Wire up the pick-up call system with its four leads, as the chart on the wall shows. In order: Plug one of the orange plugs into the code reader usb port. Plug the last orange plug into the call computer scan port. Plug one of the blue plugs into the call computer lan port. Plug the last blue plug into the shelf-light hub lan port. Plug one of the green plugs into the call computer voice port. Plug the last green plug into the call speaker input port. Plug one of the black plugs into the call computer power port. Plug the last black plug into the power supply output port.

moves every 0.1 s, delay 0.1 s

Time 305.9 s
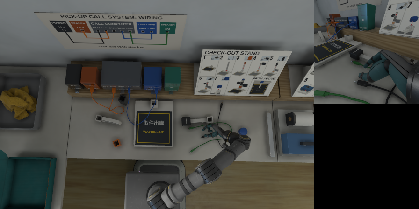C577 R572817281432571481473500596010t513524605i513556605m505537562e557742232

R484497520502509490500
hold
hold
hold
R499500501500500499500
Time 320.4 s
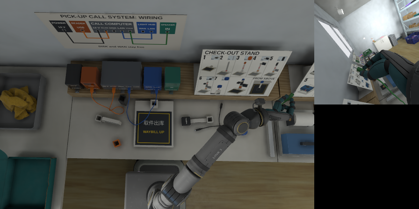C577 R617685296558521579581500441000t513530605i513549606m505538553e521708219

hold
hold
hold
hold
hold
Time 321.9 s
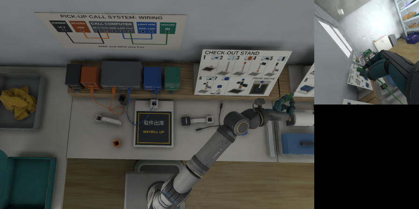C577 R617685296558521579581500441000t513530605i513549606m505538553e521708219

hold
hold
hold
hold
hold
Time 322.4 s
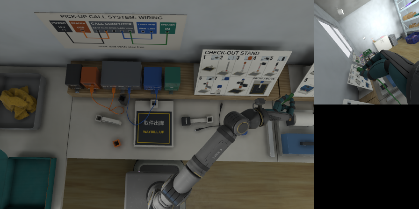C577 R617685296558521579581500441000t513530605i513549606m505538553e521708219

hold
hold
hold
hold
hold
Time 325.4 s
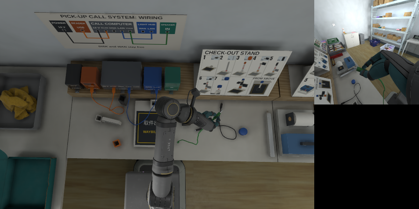C577 R555701282560569540556500417000t513531604i516548605m505538552e508705214

R454552505495495507500
R454552505495495507500
R455551505496495507500
R455551505495495506500
R455551506495495506500t504515494
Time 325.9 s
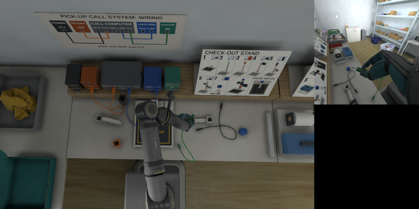C577 R536722284551576539561500421000t513531604i516548605m505538552e506704210

R455551508495495506500
R456551511495494506500
R456550515496492506500
R457549519497488504500
R459547523498482503500
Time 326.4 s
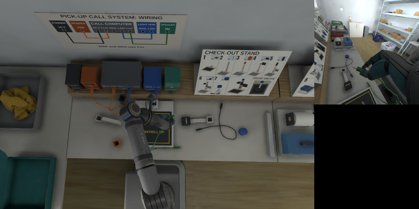C577 R517743288542582538568499426000t514531604i516548605m505538552e502705214

R460546526499478501500
R462545529500476501500
R462544532500476501500
R463543534500476501500
R463542535500476501500
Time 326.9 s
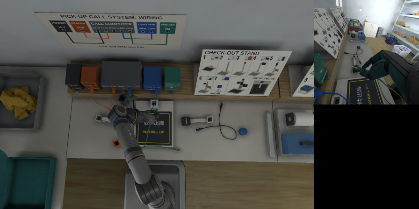C577 R500762299529584546585499448000t514531604i516548605m505538552e497708220

R464542535501476501500
R464542536501475501500
R464543536501475501500t504514495
R466542536501476500500
R470539536501478500500
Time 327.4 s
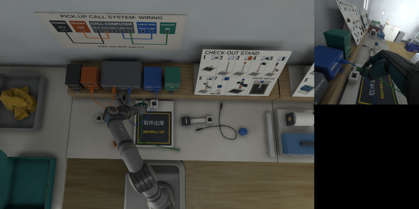C577 R484780313512584553598500479000t514531604i516548605m505538552e491714229

R479533535500485500500
R488526531
R496516522
hold
Rt501512496i500487495
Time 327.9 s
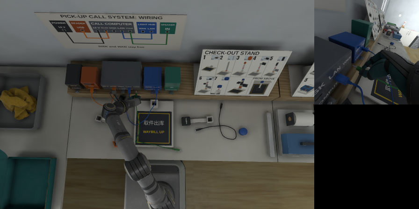C577 R475793326502584554600500498000t516531604i516548605m505538552e486723238

R501499501501499500500t500507498i499492497
Rt499506498i499494498
Rm500500501
hold
hold
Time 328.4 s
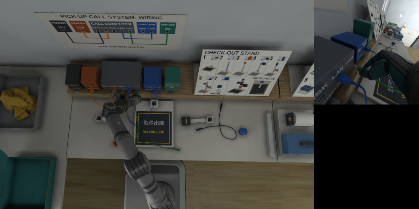C577 R475793327501584555600499499000t515530604i513548605m505538552e485724238

hold
hold
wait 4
R502499505496495500500
R503499509492491500500
R504499511492491500500
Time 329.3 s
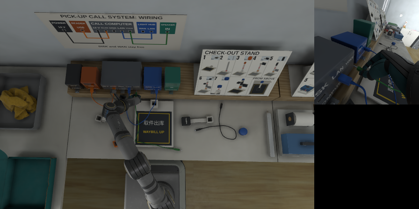C577 R475793327501584554600499500000t515530604i513548605m505538553e486724238

R503500509t499507498i501493498
R502500507
R500500505
R500500505
R500499505
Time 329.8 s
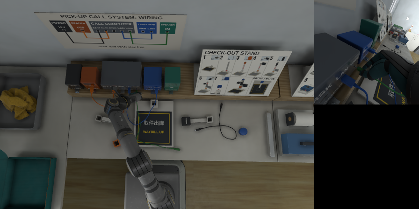C577 R476794331497588548600500508000t514530604i513549606m505538553e487725240

R500500504
Rt500509497i502490496
Rt501510496i502488495
Rt501512496i502487495m500500499
Rt501514495i502486494
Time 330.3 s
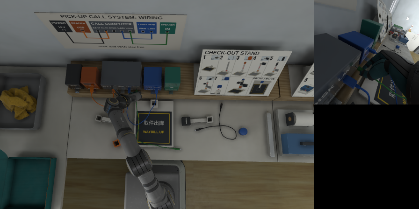C577 R475793331497588548600500507000t513530604i513548605m505538553e487726241

Rt502516494i503484493
hold
hold
R500500503t503527487i505474486m500500501
R499500506499500501500t505536478i508466476
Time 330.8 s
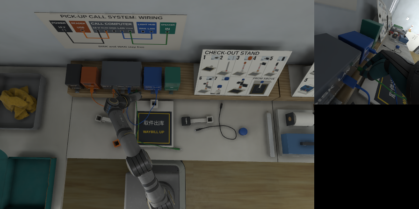C577 R475793331497588548600500507000t513531604i513548605m505538552e487726241

R498500510t505536477i508465475
R497500512
R496501512t505535478
R495501513m500500499
R494502513
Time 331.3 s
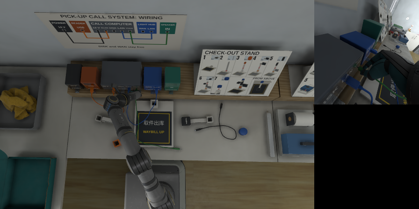C577 R475793333497588547600500507000t513533603i513548605m505538553e486728243

R494502513
R495501511
hold
R499501508
R501501505
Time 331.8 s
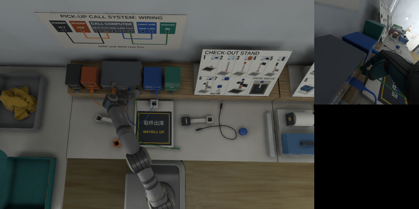C577 R474793335497588547600500506000t509536602i513552606m505538552e485731244

R503501502
R503500501
R503500501
R503500501
hold
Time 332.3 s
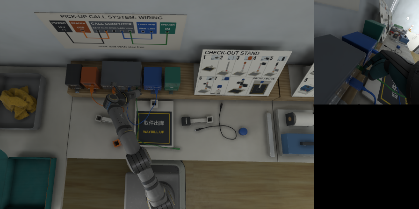C577 R475793335496588547600500507000t510535602i513551605m505538552e486729244

hold
Rt507533478
hold
hold
R502500500
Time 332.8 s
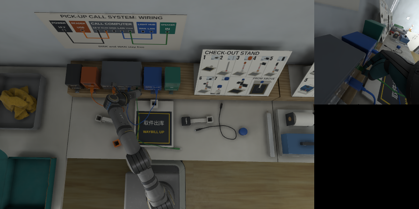C577 R475793335496588547600500507000t510535603i513551605m505538552e486729243

R502500498
hold
hold
hold
Rt506532479i508463476
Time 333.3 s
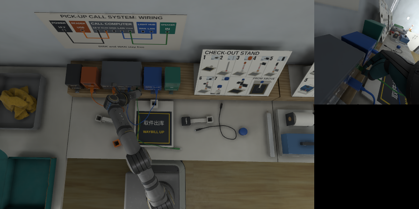C577 R475793335496588547600500507000t511535603i514551605m505538552e486728243

Rt502517493i503480492
R501500500t500499500i500501500
R501499501
R501497500t500499499i498502499
R501490493t500499499
R502483484500501500500t500498500i500503500
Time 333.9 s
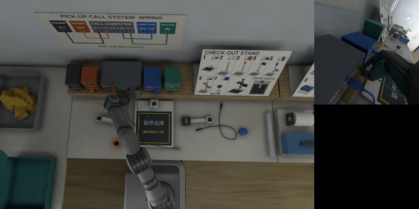C577 R475793335496588547600500507002t511531603i513553605m505538552e486728243

R508481475502508500500t501490501i500507500m500500502
R517485469503515500500i499505500m500498506
R524490466504521499500t501492501m500498507
R528493465504523499500t501496501m500499506
R529495465504524499500m500501504
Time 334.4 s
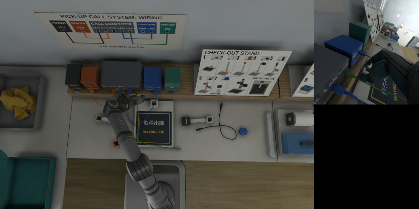C577 R480787324504586550600500492013t512522604i512559605m505536558e488721237

R530497465504524499500m500501503
R529501464504524498500i500499500
R527504463504524498500e494493487
R526508463503524497500e476498481
R524510463503524498500e461503476
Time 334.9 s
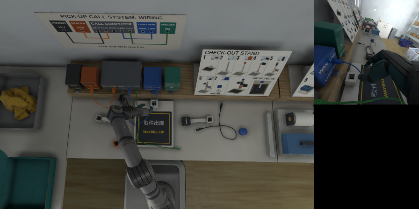C577 R492787309522583551592500460015t512520605i512558605m506537562e489716231

R523511464504524497500e453510474
R521511464504525497500e453515475
R520512464504525497500e454521478
R519514464504524497500e457525481
R519516464504524496500e461528484
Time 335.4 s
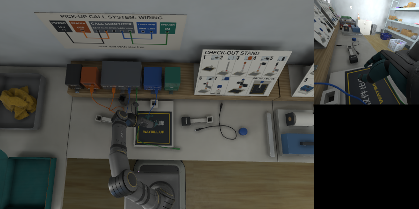C577 R502792294541580544573500432015t512520605i512558605m506537562e473720222

R518517464504524496500e464531488
R518518464503524496500e467534491
R517519464502524496500e470536494
R517520465502524496500e474538497
R517521465502524496500e477539499
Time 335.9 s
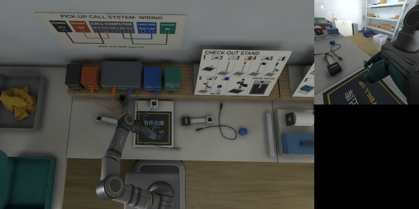C577 R509800279559575531547500412015t512520605i512558605m506537562e458732217

R518521465502524495500e481540501
R518521465501524495500e484541503
R518522466500524495500e487543506
R517524467500524496500e490544508
R516527475500522496500e493548511
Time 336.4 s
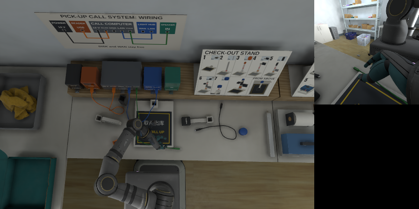C577 R516808264571570511515500401015t512520605i512558605m506537562e450748217

R515529483500520497500e499550517
R511522491500514498500e501539514
R506513496500508499500
hold
hold
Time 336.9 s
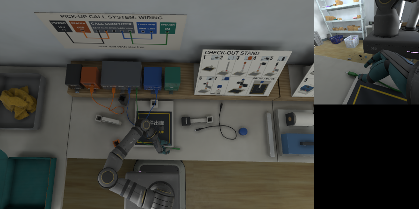C577 R521817258574567495493500400015t512520605i512558605m506537562e449765221

hold
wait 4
R511506499500499501500
R521513498500498502500
R528518497500497503500
R527518498500496503500e504521507
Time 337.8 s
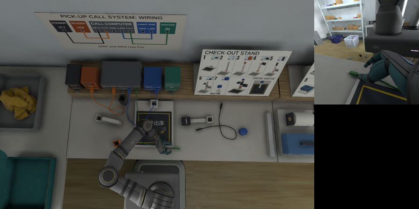C577 R524820257573568496494500400015t512520605i512558605m506537562e449766223

R522516498e503520505
R516514499e503519504
R510509500
R505505500500500501500
hold
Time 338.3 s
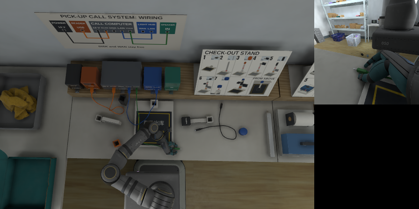C577 R531826257572569498497500400015t513521605i512558605m506537562e451773225

hold
hold
Rt499505500i500496500
hold
Rt499506500i500495500
Rt499505500i500495500
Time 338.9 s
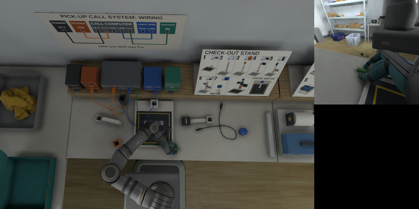C577 R531826257572570498497500400010t514524605i513555605m506537562e451773225

Rt499505500i500495500
Rt499505500i501495500
Rt499506499i501495500
Rt499506499i501495500
Rt499505498i500496498
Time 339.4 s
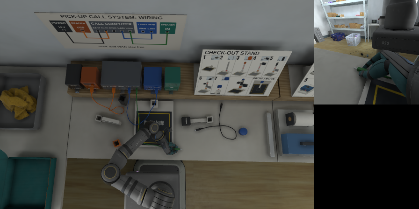C577 R531826257572570498497500400001t514529605i513549606m506537562e451773225

Rt499510496i501490496m500500498
Rt500515494i502486494m500500497
Rt500509497i502492497
Rt500507498i501493498m500500497
hold
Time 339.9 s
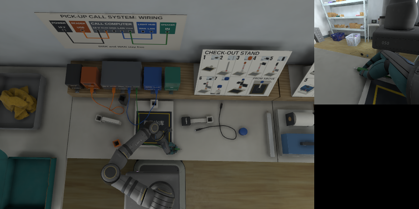C577 R531826257572570498497500400000t514531604i514549605m506537559e451773225

Rm500500497
hold
hold
Rm500500498
hold
R502501501
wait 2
Rt500508498i501491497m500501499
Rt501510497i502490496m500501498
Rt501512496i502488495
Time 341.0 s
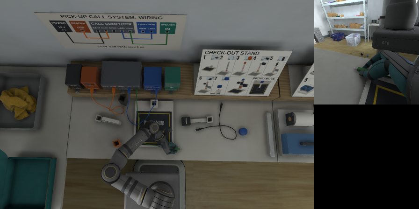C577 R532826257572570497497500400000t514531604i513549605m506537554e451773226

Rt501513495i503487494
Rt501515494i503485494
R501493502500499500500
R501481505500498500500
R501470512500493500500t501512496i500487495
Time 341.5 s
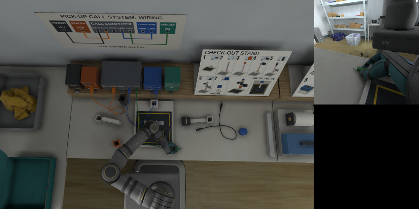C577 R532826257572570498497500400000t514531604i516548605m506538553e451773226

R501466520500486500500t501507498i499491497
R501466527500480500500i499492497
R501467531500476500500t502509497i501491496
R501469533500475499500t502511496i502489496
R500471535500475499500t502513496i502488496
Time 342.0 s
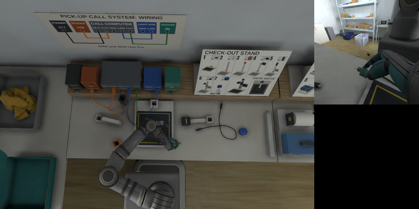C577 R532813265570570511516500401000t514530604i513548605m506538553e449767223

R500474537500475499500t502514495i502486495
R499477538500475500500t502515494i502484493
R499481537500475500500
R499485535500475500500
R498488533500475501500i503486494e498493493
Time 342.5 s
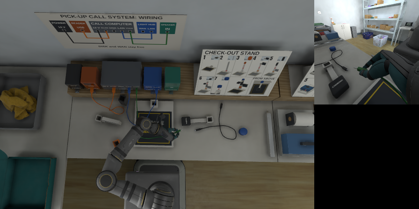C577 R531803280563570535549500413000t514531604i513548605m506538553e448763219

R498490533500475501500
R498491533500475501500
R498493533499475501500
R498494533499475501500
R498495534499475501500
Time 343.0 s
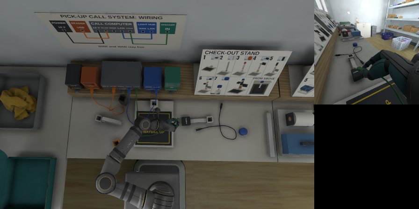C577 R529799295546571553576500435000t515531604i515548605m506538553e448759218

R498495534500475501500
R498495534500475501500
R498495534499475501500
R498494534499475500500
R496494534499475500500
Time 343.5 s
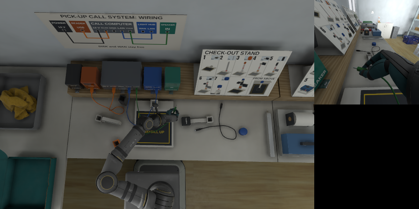C577 R528797309525572565593500464000t515531604i515548605m506538553e451750220

R495492533499475500500
R494493532500479501500
R495494532500485501500
R496496526500491501500
Rt502513496i501487495
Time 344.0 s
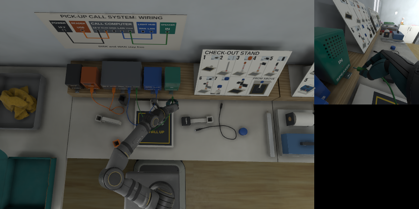C577 R525794322504573568600500495000t515531604i515548605m506538553e458739225

Rt502511496i500489495
Rt501506498i499494498
hold
hold
Rm500500501
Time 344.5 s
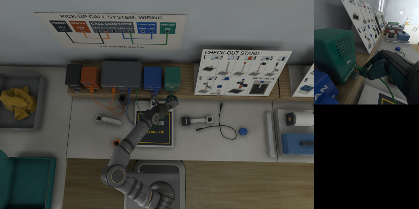C577 R524794326501573568600500499000t515530604i513549605m506538553e460738228

hold
hold
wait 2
R502502504504494500500
R502504507507490500500
R503504509507490500500
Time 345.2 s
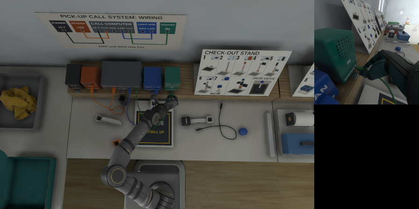C577 R524794326500573568600500500000t515530604i513549605m506538553e461737228

R502503508
R501501507
R500500506
R500500505
R500500504t499506499
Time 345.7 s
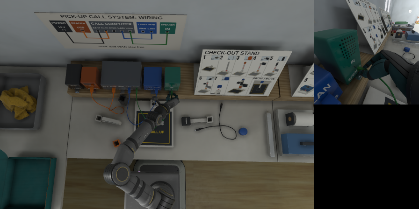C577 R524795330494569572600500508000t515530604i513549605m506538553e464734230

R500500504
Rt500507498i501492497
Rt501509497i501490497
Rt502511496i502489496
Rt502512495i502488495m500500499
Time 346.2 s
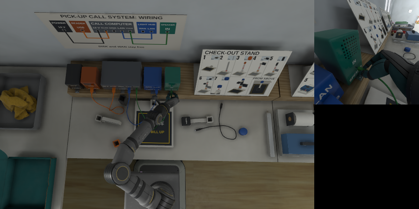C577 R524795330494569572600500508000t514530605i513548605m506538553e464734230

Rt502514495i502486494
R500500503t503524489i505477488m500499500
R499499506498499500500t505535479i508467478m500500501
R498499509t505537477i508466476
R496500512498499500500i508465475
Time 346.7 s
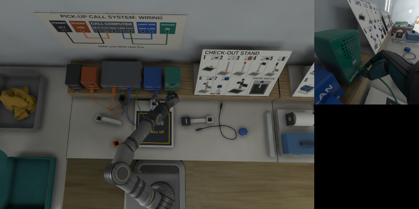C577 R524795331494569572600500508000t514531604i514547605m506537553e464734230

R496501513m500500499
R494501513
R494501514
R493502515t504536477
R494502514
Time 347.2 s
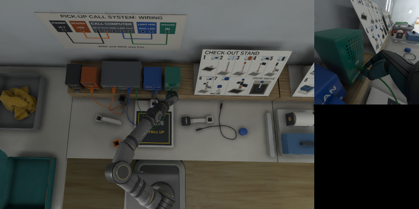C577 R523795333494570571600500508000t514533603i513548605m506538553e465736232

R495501512
R497501510
R499501507
R501501505
R502501503
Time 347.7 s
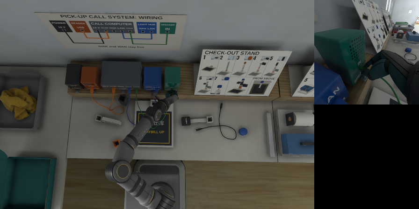C577 R523795334494571571600500508000t512535603i513550605m506538553e465737233

R502501502
hold
hold
hold
R501500501
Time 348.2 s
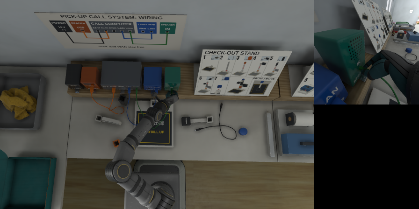C577 R523795334494570571600500509000t513534603i513550605m506538553e465736233

R501500498
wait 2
Rt503529483i507467481
Rt502523489i505473487m500501499
Rt500516494i503480492
hold
